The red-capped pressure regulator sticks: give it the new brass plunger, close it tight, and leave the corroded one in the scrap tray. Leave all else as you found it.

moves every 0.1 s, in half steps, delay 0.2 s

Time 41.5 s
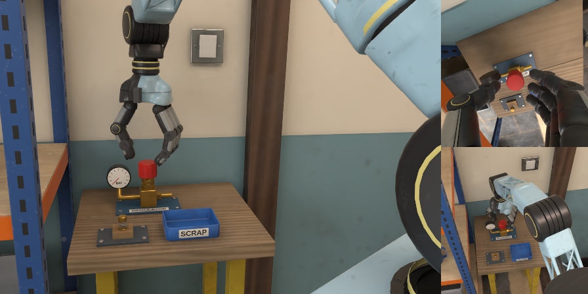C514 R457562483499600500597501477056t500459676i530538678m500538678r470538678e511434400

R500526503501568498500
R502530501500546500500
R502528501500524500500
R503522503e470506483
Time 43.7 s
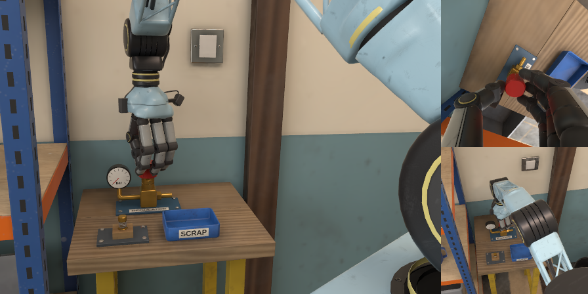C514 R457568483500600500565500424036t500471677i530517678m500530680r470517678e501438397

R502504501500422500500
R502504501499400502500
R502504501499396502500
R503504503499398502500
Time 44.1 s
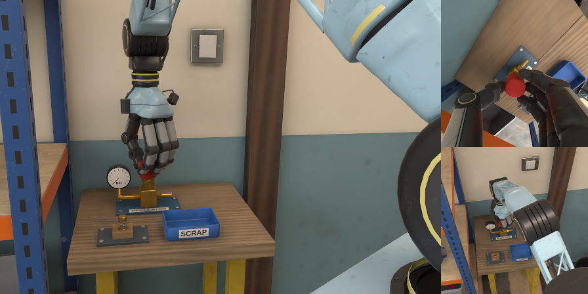C514 R457568483500600500588500452036t500471677i530517678m500530680r470517678e505437400

R503504503500398500500e528492510
R502504504502398501500
R502504504500398503500
R502504504499398502500
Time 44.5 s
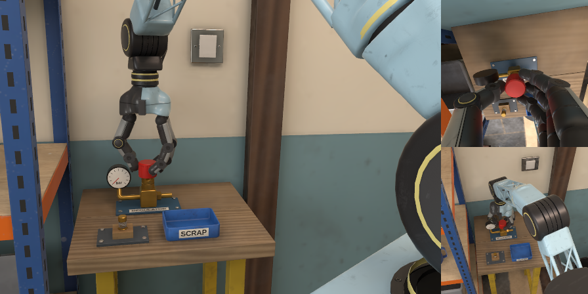C514 R457568483501600500599499515036t500471677i530517678m500530680r470517678e511437403

R502504504499398502500
R502504504499398502500
R501504506499400502500e529504515
R501504506499402502500
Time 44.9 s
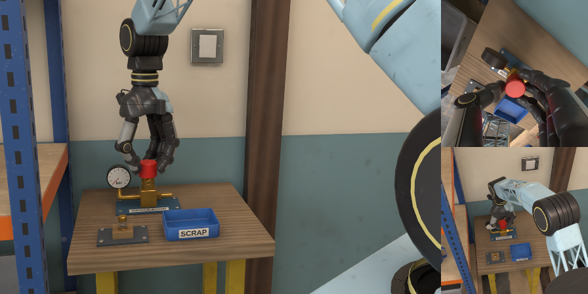C514 R457568483500600500556499583036t500471677i530517678m500530680r470517678e520437408

R501504506499402502500
R501504506499402502500t500501499
R501504506499402502500t500502498
R499504504499404502500t500504497e522510518
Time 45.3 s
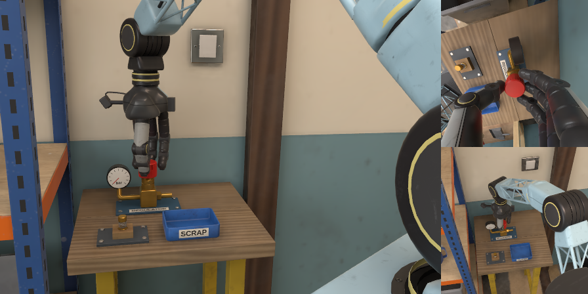C514 R457568483500600500488500599036t500470677i530517678m500529680r470517678e528439413

R500504500498404499500t500509497
R502504501500402500500t500514496m500486496
R502504501499402502500t500517496
R502504501497402500500e522514518
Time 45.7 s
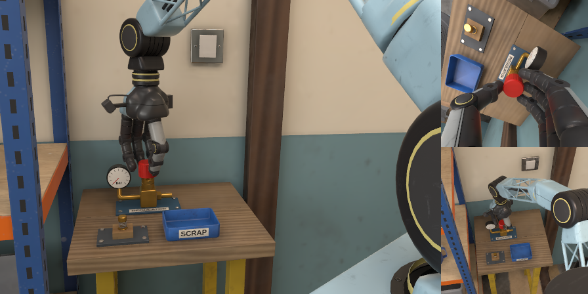C514 R457568483500600500433500575037t500467676i530517678m500527680r470517678e533441417

R500504503498402499500t500506500
R500504503500402500500t500508500
R500504503500404500500t500510499e516518515
R502504504500404500500t500514498
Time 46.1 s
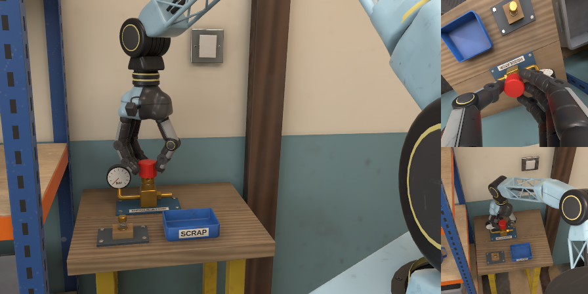C514 R457568483500600500400500504036t500468677i530517678m500528680r470517678e542446423

R500506503500402500500t500517496
R500506503498402499500t500518494
R500506503497404500500e513524518
R499504502499406502500
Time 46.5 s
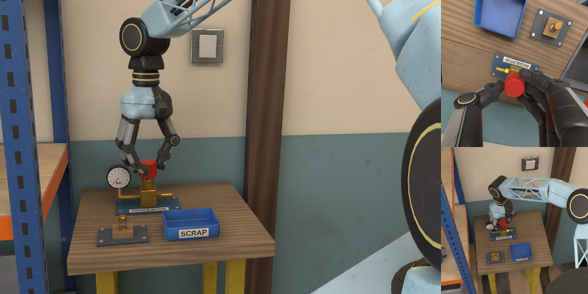C514 R457568483500600501416500446036t500469677i530517678m500529680r470517678e547450426

R499504502500406500500
R497504500500406500500e507524513
R499504502500406500500
R500502500500406500500
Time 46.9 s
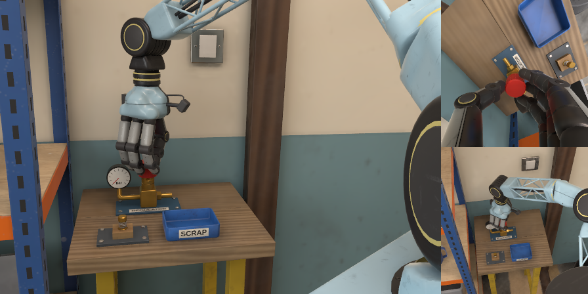C514 R458568483500600500469500405036t500471676i530517678m500530680r470517678e553455431

R500502500500408500500e504522514
R500502500500408500500
R502502501500410500500
R502500501500420500500e501516508
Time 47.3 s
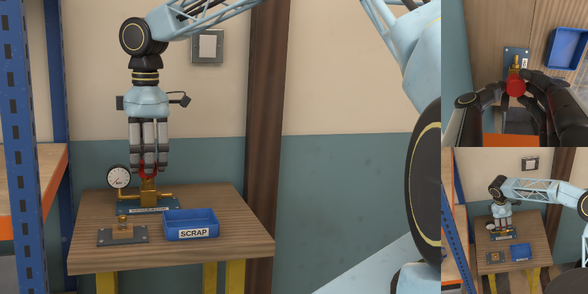C514 R457568483500600500542500409036t500472676i530517678m500531681r470517678e558463435

R500502500500454500500
R503504503500484500500
hold
R502502501
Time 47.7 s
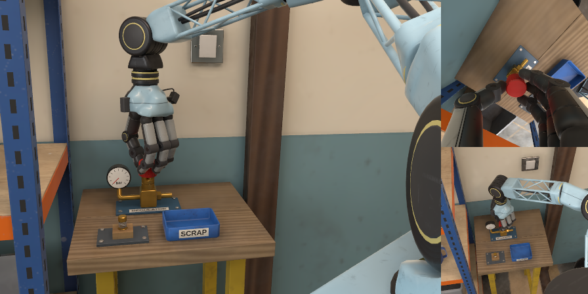C514 R457568483500600500577500437035t500473676i530517678m500531681r470517678e561467437

R502500501
R502494501
R502484501
R500474503
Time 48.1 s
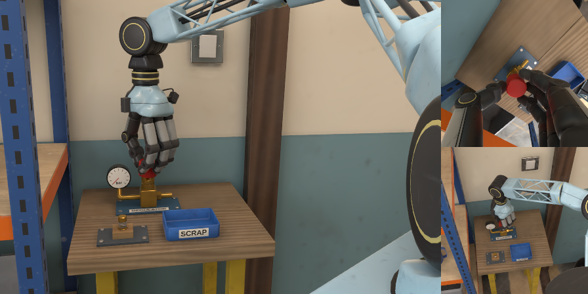C514 R457568483500600500578500437035t500473676i530517678m500532681r470517678e561467437

R500466503
R503458503500504500500
R509458505500518500500
R521470506499548502500e492466481
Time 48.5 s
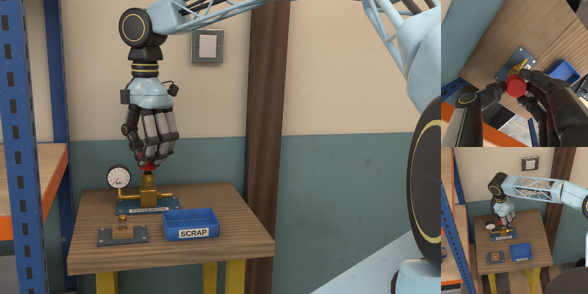C514 R457562483500600501578500437035t500473676i530517678m500532681r470517678e561464436

R531490509497576500500e493464479
R538510510498592499500e492464478
R538516510500596500500
R538520510500596500500
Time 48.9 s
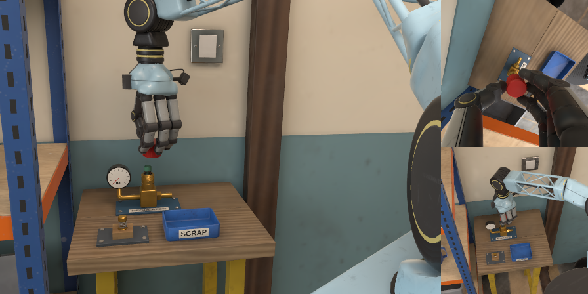C514 R461556484500600500555500416035t500473676i530517678m500532681r470517678e563458432

R541518513500598500500
R540520511498598499500
R538518510498598499500e482464475
R540518511500598500500e482466475
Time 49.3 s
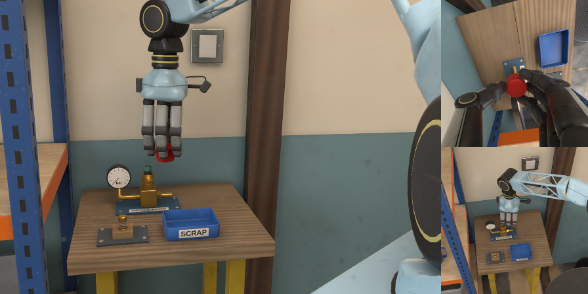C514 R469559486500600500488500401035t500473676i530517678m500532681r470517678e563452428

R542520511500600500500e478464472
R542520511500602500500e473464473
R540518511498602499500e472466475
R541520513500602497500e470468473
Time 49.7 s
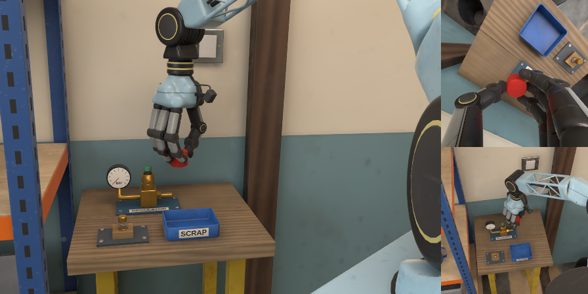C514 R477563488500600500426500433035t500473676i530516678m500532681r470517678e562446424

R542520511501602498500
R540524511500598500500
R538530510500590500500
R531546509500574500500
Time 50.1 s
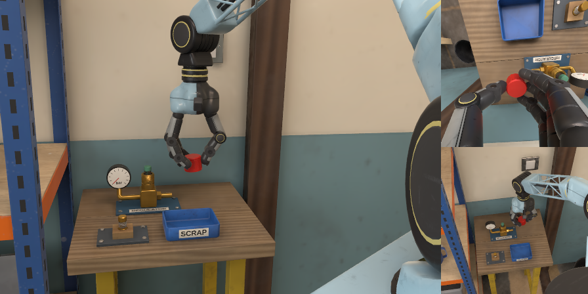C514 R485566490500600500400500500035t500473676i530517678m500532681r470517678e559442420

R518564507500548500500
R509572502500524500500e474516513
R504570501e477520515
R502558501e478514511
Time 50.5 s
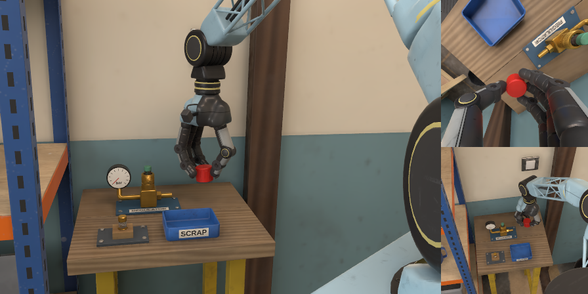C514 R491577492500600499415500552035t500473676i530517678m500532681r470517678e554443422

R500544503e478508505
R502532501e479502501
R502518501e481496495
R500512500e482492493
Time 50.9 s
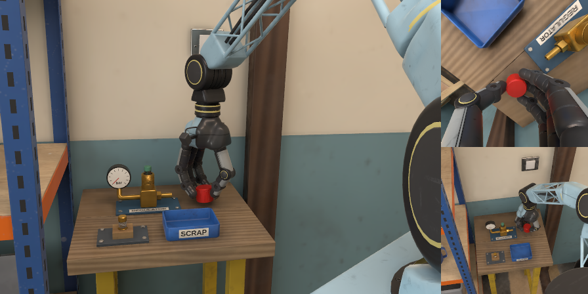C514 R491587492500600499416500554035t500473676i530517678m500532681r470517678e553447425

hold
R502510501498500499500
hold
hold
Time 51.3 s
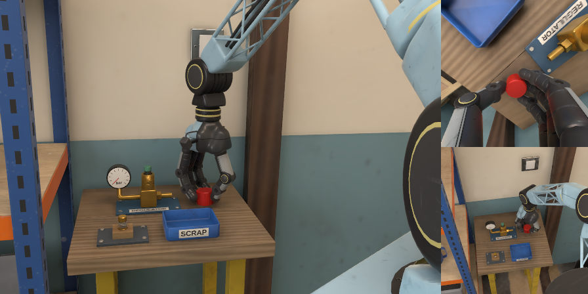C514 R492588492499600500416499554035t500473676i530516678m500531680r470517678e553448425

Rt500488500m500503500
Rt500483499m500505500
Rt500484499m500507500
R499504502t500492500m500504500
Rt500502501m500500499
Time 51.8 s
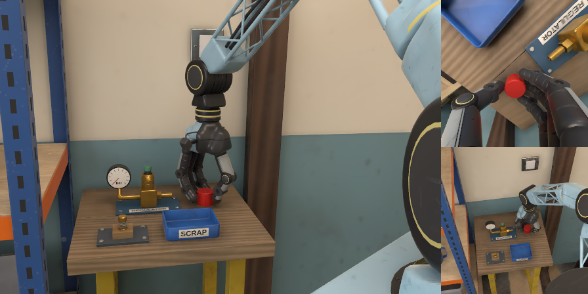C514 R492589491500600500416500554044t500466676i530516678m500533680r470517678e553448426

Rt500506501m500498499
Rt500507500m500498498
hold
hold
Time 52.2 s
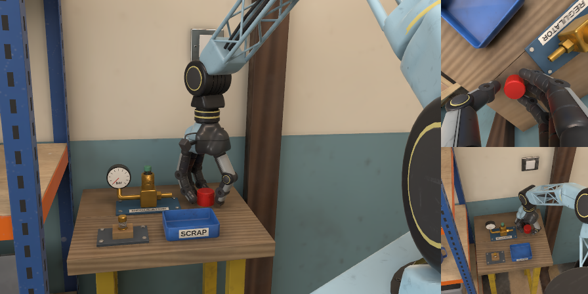C514 R491589491500600500416500554052t500461676i530516678m500536680r470517678e553449426

hold
R502490501t500501500
R502474501
R500456503
R500442503500502500500
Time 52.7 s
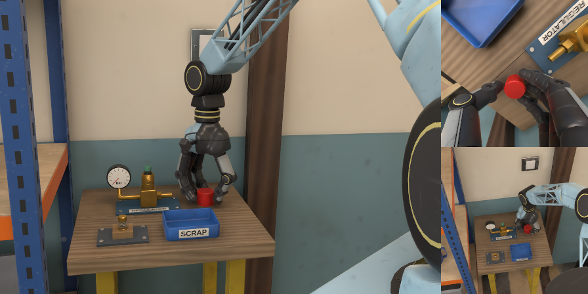C514 R491589491500600499416500554046t500465676i530516678m500534678r470517678e553448426

R497424503502506501500
R493412499503516503500
R478424495508540506500e475438442
R463448491512564510500e458440438
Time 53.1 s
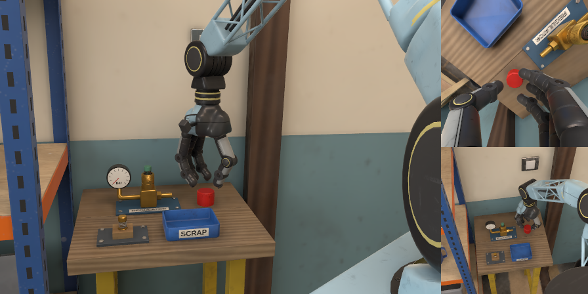C514 R491576492500600500417500555046t500465676i530516678m500534678r470517678e554442420

R456472488514576514500e445444438
R454482486515580517500e438448437
R454488486513580518500e436454439
R456490488511580522500
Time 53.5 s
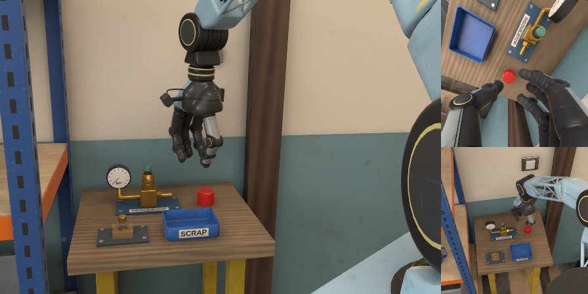C514 R484564490495599509445489583046t500465676i530516678m500534678r470517678e549431410

R456490488511578524500
R458490489510574526500
R459490487509570527500
R460490489507570529500
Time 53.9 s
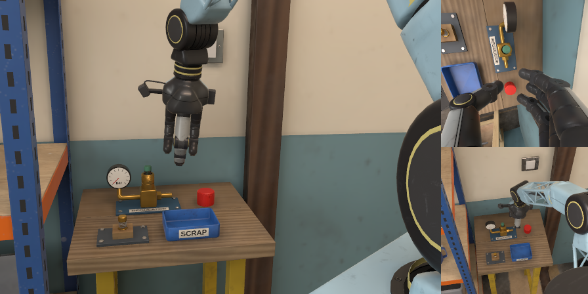C514 R475561487489597522501478597046t500465676i530516678m500534678r470517678e539424400

R462490490507566529500
R462494490505560529500
R466494491505556529500
R471504492503552528500
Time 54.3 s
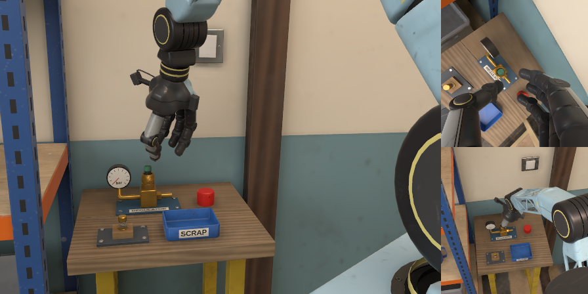C514 R465558484483592536557480580046t500465676i530516678m500534678r470517678e527419388

R472522493503544525500
R480544497503532518500
R492556501502516510500
R500554500
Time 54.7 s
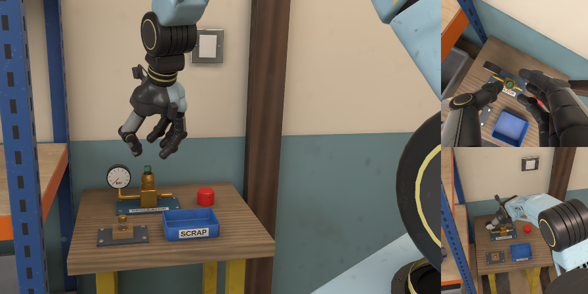C514 R458560482479588544583493555046t500465676i530516678m500534678r470517678e517420384

R503544503
R502532501
R500520500
R502514501
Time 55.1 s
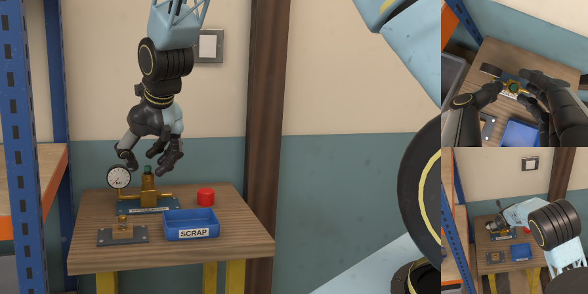C514 R458569482479587545586494551046t500465676i530516678m500534678r470517678e513423387

R503508503
hold
hold
hold
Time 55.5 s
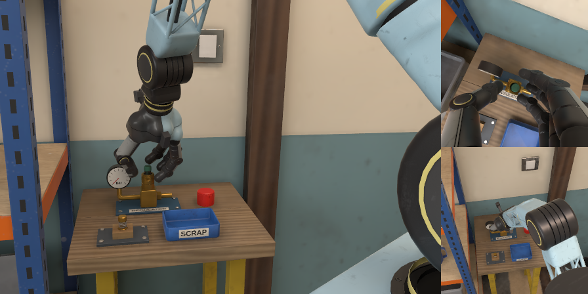C514 R458571482479587545586494551046t500465676i530516678m500534678r470517678e513424388

hold
R503504503
hold
hold
R502504504
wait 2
R501504498
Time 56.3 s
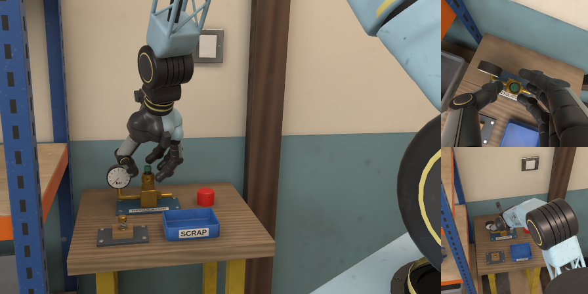C514 R458571482479587545586494551046t500465676i530516678m500534678r470517678e513424388

R503502497
R501502498
hold
hold
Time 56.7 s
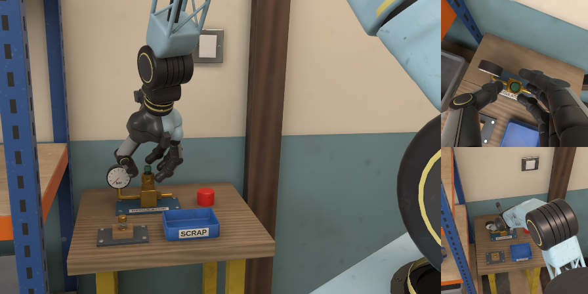C514 R458571482479587545586494551046t500465676i530516678m500534678r470517678e513424388

hold
Rt500508500m500492500
Rt500515501m500492502
Rt500514500m500492501
Rm500491500
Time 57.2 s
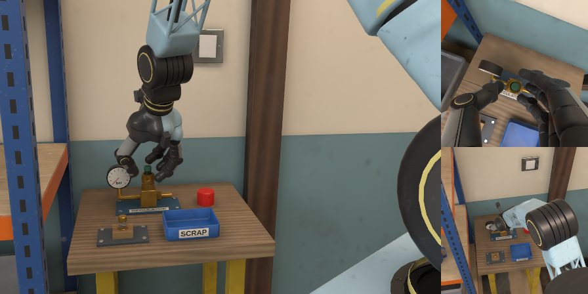C514 R458571481479587545586494551039t500469676i530516678m500531678r470517678e513424387

Rm500489499
Rm500490499
hold
Rt500502500m500494499
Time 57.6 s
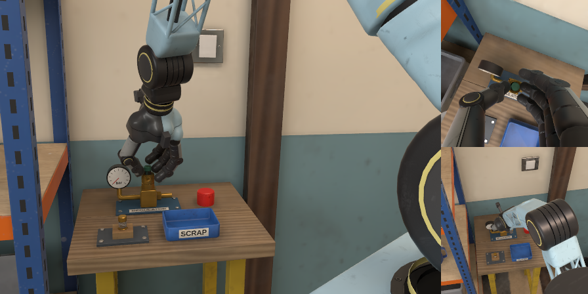C514 R458571481479587545586494551015t500480676i530516678m500518679r470517678e513424387

Rt500503500m500492498
Rt500504500m500489497
Rt500505500m500487496
Rt500506499m500486495
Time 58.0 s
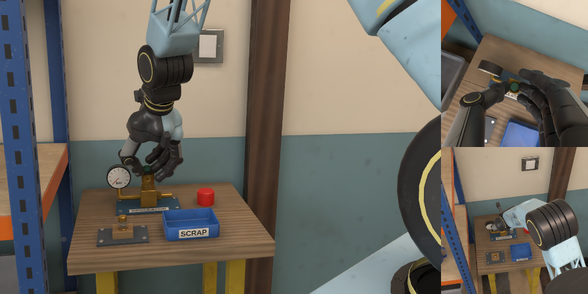C514 R458571482479587545586494551013t500480676i530516678m500517679r470517678e513424387

R502504501t500507498m500485494
R502500501
R502492501
R502480501
R502472501
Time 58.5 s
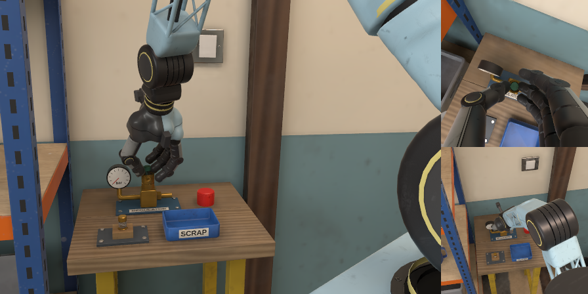C514 R458570481479587545586494551012t500481677i530516678m500516679r470517678e513424387

R503462503
R507456498497502500500
R522464479497508500500
R540480460496516499500
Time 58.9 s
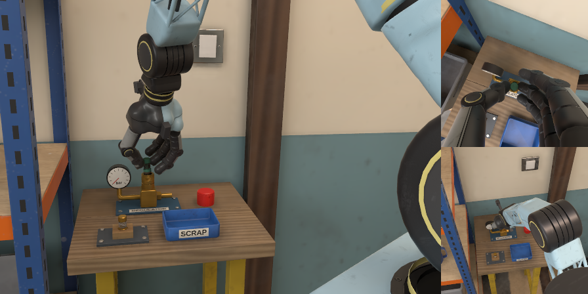C514 R458565481479587545586494551012t500481677i530516678m500516679r470517678e515421384

R553500440497522497500e465476418
R561514434495526496500e458480415
R566524430495528496500e451486414
R564528433497526497500e445492418
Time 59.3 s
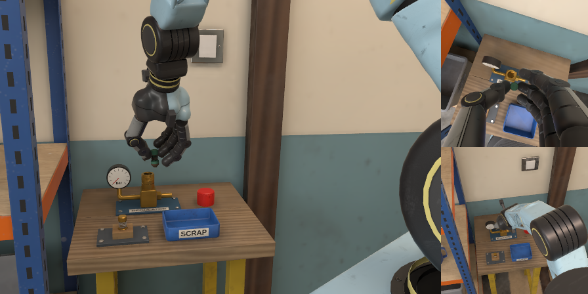C514 R465559474483588545590495543012t500481677i530516678m500516679r470517678e516415375

R555536441497520497500e445500435
R546546452497512497500
R535552469498506499500
R525548479
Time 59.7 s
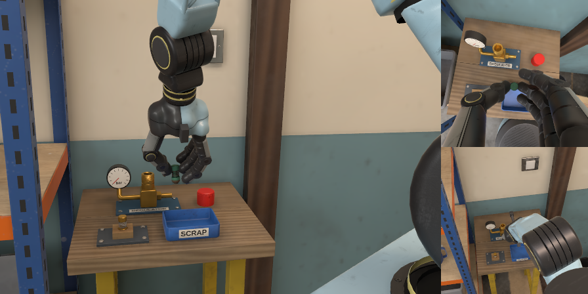C514 R479565458493589545596495526012t500481677i530516678m500516679r470517678e510413363

R517538485498502499500
R512528492
R508520496498500499500
R507512498
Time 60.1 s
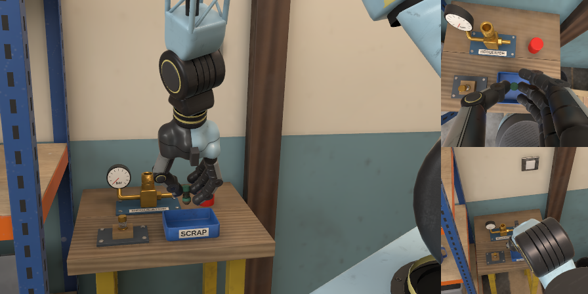C514 R483573454494589545597494524012t500481677i530516678m500516679r470517678e506415365

hold
hold
hold
R500516503
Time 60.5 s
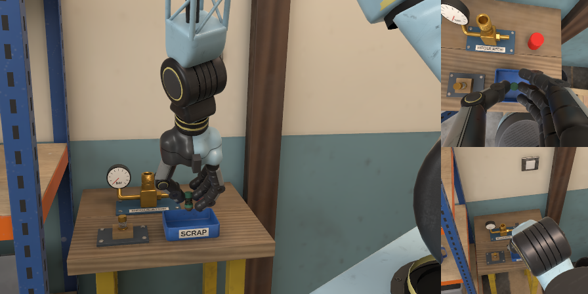C514 R484575453494589545597494524012t500481677i530516678m500516679r470517678e506416365

R500528503
R500540503
R500542503
R500538503502498501500
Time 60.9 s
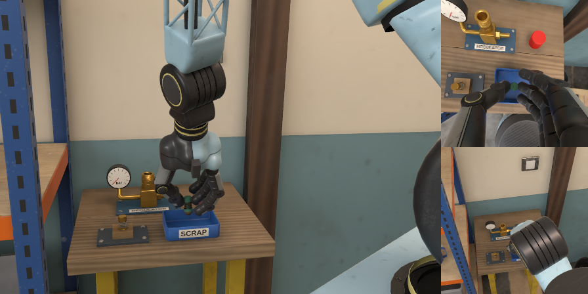C514 R483579453494589545597494524012t500481677i530516678m500516679r470517678e503418368

R499530502
R502520501
R502512501
hold
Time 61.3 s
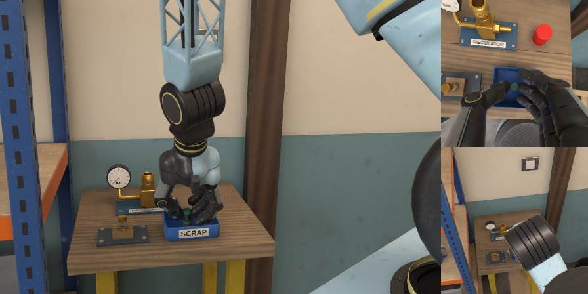C514 R483585453494589546597494525012t500481677i530516678m500516679r470517678e500422371

hold
hold
Rt500487500m500509500
Rt500487498m500507499
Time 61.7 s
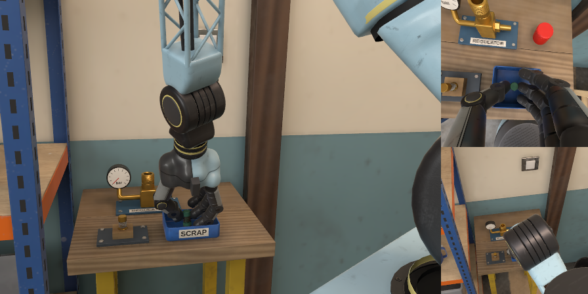C514 R483585453494589546597494525012t500481677i530516678m500516679r470517678e499422371

Rt500489497m500507499
R502504504t500492499m500509500
Rt500499500m500505500
Rt500502501
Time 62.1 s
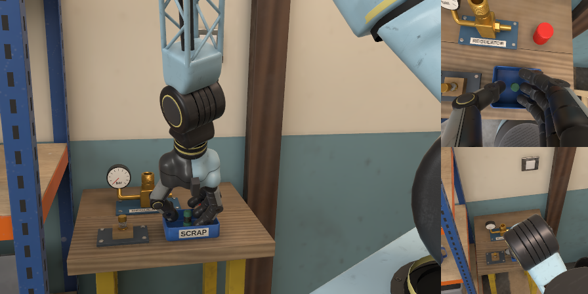C514 R483585453493589546597494525030t500469675i530516678m500522678r470517678e499422371

hold
Rt500503500
Rt500502500
hold
hold
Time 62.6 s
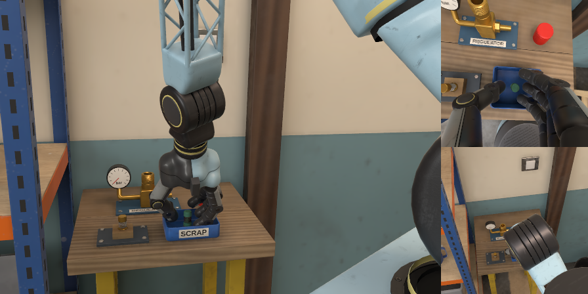C514 R483585453493589546597494525033t500470676i530516678m500527678r470517678e499422371

R502492501t500499500i500511500m500501500r500510500
R502476501t500496500i500514500m500504500r500514500
R503460503t500495500i500513500m500505500
R499452502r500507500
R484448497498492499500t500498500
